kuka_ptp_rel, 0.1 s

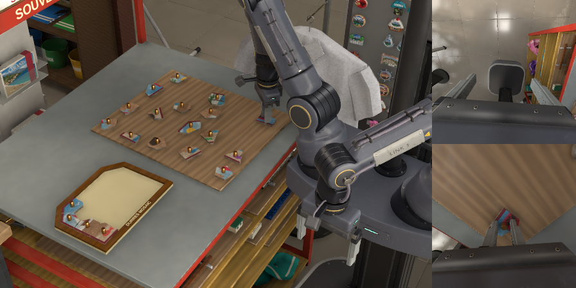R joints 95 17 -31 128 47 27 -126, -85 -448 30, 0 0 -100, -60 -80 0, 23. L joints -30 28 -4 93 -17 70 34, 440 65 236, 0 0 -100, 0 -100 0, 110. Torso joints 529. Base. Camera 1308 476 1281, -60 -49 -63, -62 78 -1

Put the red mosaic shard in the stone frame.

R: PTP_REL {A1 -0.03, A2 -0.06, A3 -0.07, A4 0.12, A5 -0.09, A6 -0.04, A7 -0.04}
R: GRIP(0.5)
